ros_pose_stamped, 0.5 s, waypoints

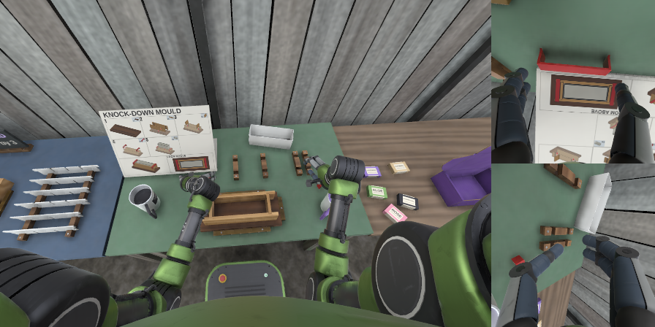R 497 -293 985, 74 20 -64, 59 27 76, 28, tips 0 -23 146, 12 22 146, -12 22 146. L 541 184 880, 64 0 -77, -1 100 0, 126, tips 0 75 146, 12 -74 146, -12 -74 146. Base. Camera 100 -5 1704, 51 -3 -86, -7 -100 0
right_pose: {position: {x: 0.4966, y: -0.2925, z: 0.9854}, orientation: {x: 0.512, y: 0.747, z: 0.322, w: 0.275}}
right_gripper: {position: 0.0283}
right_thumb: {thumb_x: 0.0000, thumb_y: -0.0233, thumb_z: 0.1457}
right_index: {index_x: 0.0115, index_y: 0.0222, index_z: 0.1461}
right_middle: {middle_x: -0.0115, middle_y: 0.0220, middle_z: 0.1462}
left_pose: {position: {x: 0.5405, y: 0.1839, z: 0.8802}, orientation: {x: -0.002, y: 0.940, z: 0.001, w: 0.343}}
left_gripper: {position: 0.1261}
left_thumb: {thumb_x: 0.0000, thumb_y: 0.0749, thumb_z: 0.1456}
left_index: {index_x: 0.0115, index_y: -0.0738, index_z: 0.1465}
left_middle: {middle_x: -0.0115, middle_y: -0.0737, middle_z: 0.1465}
base: {forward: 0.0000, left: 0.0000, turn_left: 0.000}

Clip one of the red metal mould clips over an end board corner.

right_pose: {position: {x: 0.4966, y: -0.2924, z: 0.9854}, orientation: {x: 0.512, y: 0.747, z: 0.322, w: 0.275}}
right_gripper: {position: 0.0287}
right_index: {index_x: 0.0115, index_y: 0.0223, index_z: 0.1461}
right_middle: {middle_x: -0.0115, middle_y: 0.0221, middle_z: 0.1461}
left_pose: {position: {x: 0.5396, y: 0.1831, z: 0.8423}, orientation: {x: -0.002, y: 0.940, z: 0.001, w: 0.342}}
left_gripper: {position: 0.1259}
left_thumb: {thumb_x: 0.0000, thumb_y: 0.0745, thumb_z: 0.1453}
left_index: {index_x: 0.0115, index_y: -0.0741, index_z: 0.1464}
left_middle: {middle_x: -0.0115, middle_y: -0.0736, middle_z: 0.1466}
